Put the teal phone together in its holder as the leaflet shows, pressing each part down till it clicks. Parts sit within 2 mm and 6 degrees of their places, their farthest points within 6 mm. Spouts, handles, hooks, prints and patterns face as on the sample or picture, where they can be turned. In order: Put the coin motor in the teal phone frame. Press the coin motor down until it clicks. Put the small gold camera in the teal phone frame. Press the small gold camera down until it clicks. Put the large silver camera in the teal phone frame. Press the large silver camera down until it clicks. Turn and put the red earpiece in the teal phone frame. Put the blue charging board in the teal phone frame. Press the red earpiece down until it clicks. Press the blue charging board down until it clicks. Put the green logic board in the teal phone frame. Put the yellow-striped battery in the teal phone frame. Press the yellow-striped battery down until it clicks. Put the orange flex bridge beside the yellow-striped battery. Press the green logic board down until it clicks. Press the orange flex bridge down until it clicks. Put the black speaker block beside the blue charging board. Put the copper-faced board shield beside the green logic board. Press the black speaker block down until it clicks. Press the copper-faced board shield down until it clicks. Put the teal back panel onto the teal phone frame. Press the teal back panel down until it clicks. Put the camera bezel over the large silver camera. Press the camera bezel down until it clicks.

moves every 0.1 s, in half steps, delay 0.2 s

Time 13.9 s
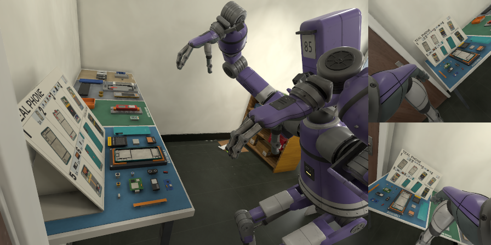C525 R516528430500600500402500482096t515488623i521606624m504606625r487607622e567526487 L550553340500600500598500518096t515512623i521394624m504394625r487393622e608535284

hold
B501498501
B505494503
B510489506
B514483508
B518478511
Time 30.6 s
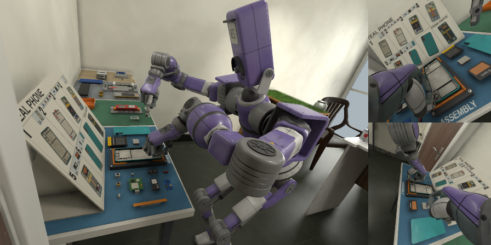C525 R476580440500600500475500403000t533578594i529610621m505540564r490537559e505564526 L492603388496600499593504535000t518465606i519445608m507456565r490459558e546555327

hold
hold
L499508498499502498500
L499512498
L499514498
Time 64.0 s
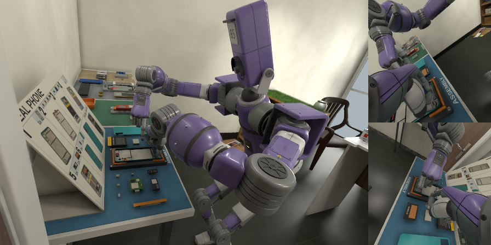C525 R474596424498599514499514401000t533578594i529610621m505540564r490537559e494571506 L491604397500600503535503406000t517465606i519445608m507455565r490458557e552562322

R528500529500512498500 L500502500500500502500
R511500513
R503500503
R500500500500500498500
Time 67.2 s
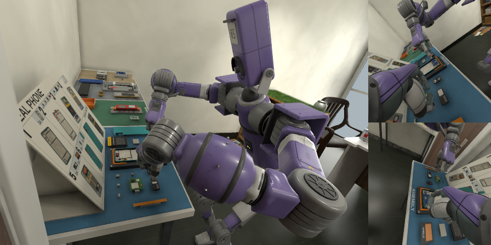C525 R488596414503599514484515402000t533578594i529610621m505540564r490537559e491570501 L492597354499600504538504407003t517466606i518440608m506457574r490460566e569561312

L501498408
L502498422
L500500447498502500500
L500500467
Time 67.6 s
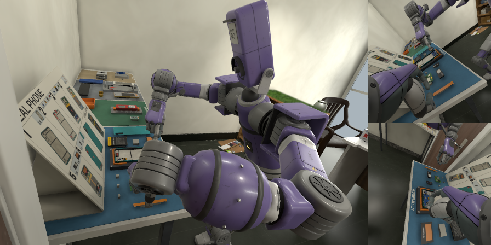C525 R488596414503599514484514402000t533578594i529610621m505540564r490537559e492570501 L492597333499600504536504407003t517466606i518440608m506457574r490460566e570561312

L499498485
hold
L500500500500500500500
hold
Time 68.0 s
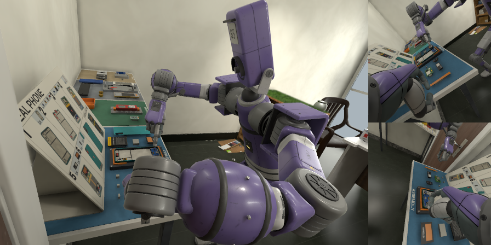C525 R488596415503599514484514402000t533578594i529610621m505540564r490537559e492570501 L492596325499600503535504406003t517466606i518440608m506457574r490460566e568561312

R500502500
R500512500500500502500
R502522500
R502524500
R500520500
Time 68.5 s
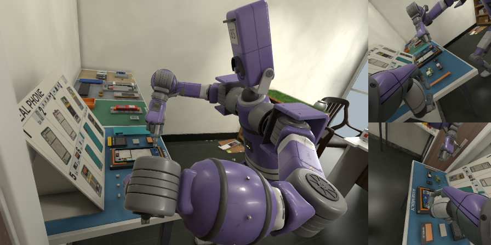C525 R488597415502599514484514402000t533578594i529610621m505540564r490537559e492571502 L492596325499600503535504406003t517466606i518440608m506457574r490460566e568561313

R500516500
R500514500
R500520502
R501530504500500500500
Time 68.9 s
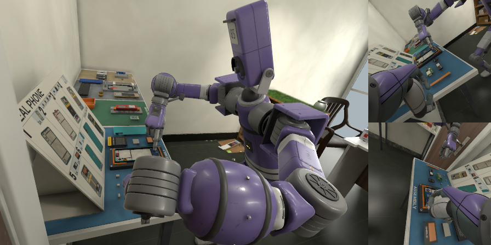C525 R489601415502599514484514402000t533578594i529610621m505540564r490537559e492573502 L492596325499600503535504406003t517466606i518440608m506457574r490460566e568561313

R501538504i499499500
R501544502 L498502500
R500546502i499498501
R500546502
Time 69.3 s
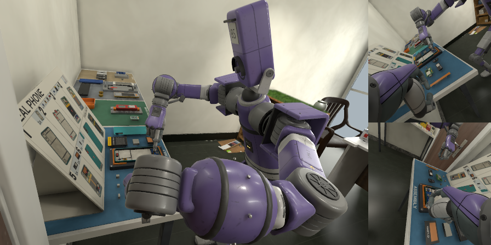C525 R489603415501600509484509402000t533578594i529611621m505540564r490537559e494575505 L493596325499600503535504406003t517466606i518440608m506457574r490460566e568561313

Ri500499501
Ri499498502
R500528498i499497502
R499512496i499497502
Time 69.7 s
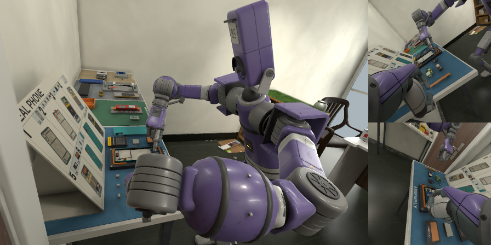C525 R489604415500600504484504401000t533578594i529612620m505540564r490537559e495576508 L493596325498600503535504406003t517466606i518440608m506457574r490460566e568561313

R499494494i499496502
R500480492
R497474485513508499500
R496474472506516501500i500500499
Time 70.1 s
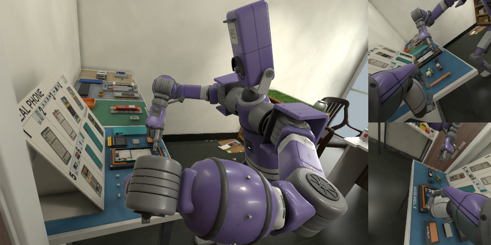C525 R489603415502600508484508402000t533578594i529610622m505540564r490537559e494575505 L493596325499600503535504407003t517466606i518440608m506457574r490460566e568561312

R494486455501526502500i501502499
R491494442497532503500
R491500434497536503500
R491500432495538505500e486492435
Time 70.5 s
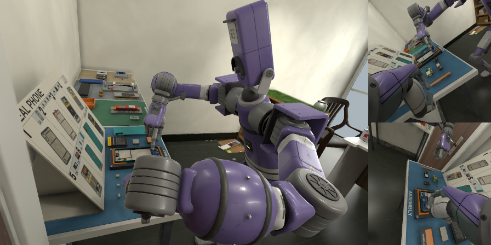C525 R488598409502599512474512404000t533578594i528608622m505540564r490537559e491572497 L492596325499600503535504406003t517466606i518440608m506457574r490460566e568561312

R491500432495538505500e489490434
R489500432495538505500
R491502434495536505500
R491502434495536505500
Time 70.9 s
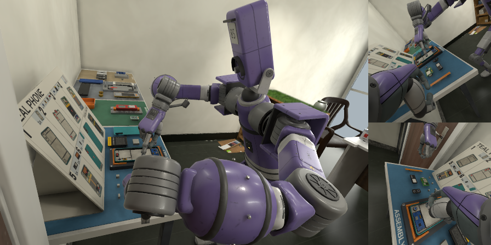C525 R486598395503600508449508414000t533578594i529610622m505540564r490537559e488571484 L492596325499600503535504406003t517466606i518440608m506457574r490460566e568561312

R491502434495536505500
R491500432495538505500
R491500432495538505500
R491500434495536505500
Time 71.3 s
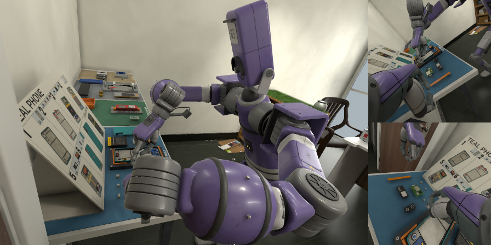C525 R484598382501600504429504430000t533578594i529610622m505540564r490537559e487570469 L492596325499600503535504406003t517466606i518440608m506457574r490460566e568561312

R491502434495536505500
R492502439495534503500e521486427
R495500452495528503500 Le498496500
R495500468497518503500
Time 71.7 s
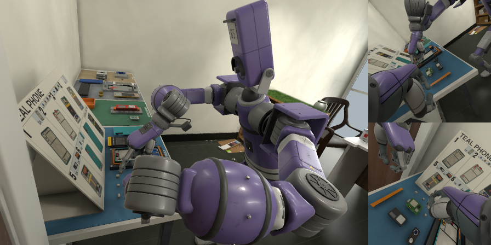C525 R482599368499600501413500451000t533578594i529610622m505540564r490537559e490569452 L492596325499600503535504406003t517466606i518440608m506457574r490460566e568561312

R497500485498508501500
hold
hold
hold
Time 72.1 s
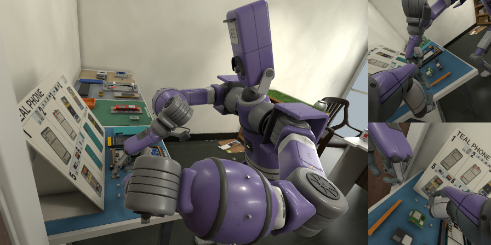C525 R481599360498600499407498464000t533578594i529610622m505540564r490537559e494567443 L492596325499600503535504406003t517466606i518440608m506457574r490460566e568561312

Rt500498502i499500500
Rt499485516i496499501m500500502
Rt493453531i491497502m501501505r500501502
Rt488426528i490496502m501502507r500501504
Rt486429514i491496501m501501506r500502506
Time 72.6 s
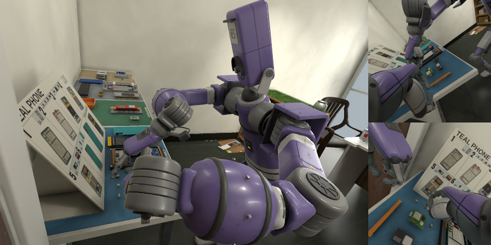C525 R480599360498600499407498464000t532571603i526610622m505540565r490537559e494567443 L492596325499600503535504406003t517466606i518440608m506457574r490460566e569561312

Rt488450499m500502505r500502506
Rt493475496i497499500m500502504
hold
hold
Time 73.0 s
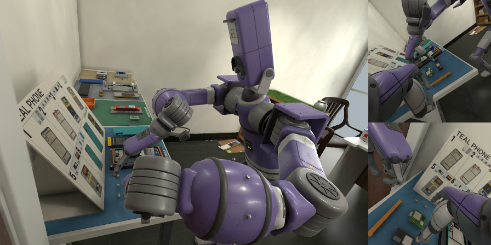C525 R480599360498600499407498464065t517494625i516606624m506542573r490540565e494567443 L492596325499600503535504406003t517466606i518440608m506457574r490460566e569561312

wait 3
R500502500t500507502i500492502
R500506500t500513502i500486502
R500508500t500515500i500483497
R500508500t500512498i500488494
